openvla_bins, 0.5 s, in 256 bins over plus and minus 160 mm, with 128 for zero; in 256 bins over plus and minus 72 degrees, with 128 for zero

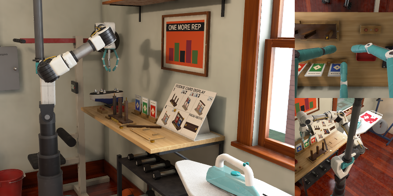R -264 -202 2394, -1 98 18, 2 -18 98, 35, tips 0 -24 200, 21 12 200, -21 12 200. Base. Camera 590, 1 -98 -19

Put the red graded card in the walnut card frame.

129 128 125 128 128 128 52 128 128 128 128 128 128 128 128 128 129 128 128
